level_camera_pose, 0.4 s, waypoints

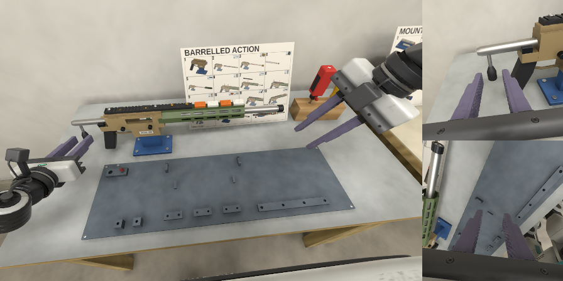R 229 320 276, -35 93 13, 42 28 -87, 38. L -405 430 349, -9 34 94, 100 0 10, 36. Base. Head -6 51. Camera 1344, 0 78 63, 100 0 0
R557580319465593513542528413038 L399607337491534594600500510036 B500500500 E500500

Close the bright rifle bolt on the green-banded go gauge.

L398610344490534593599500511036
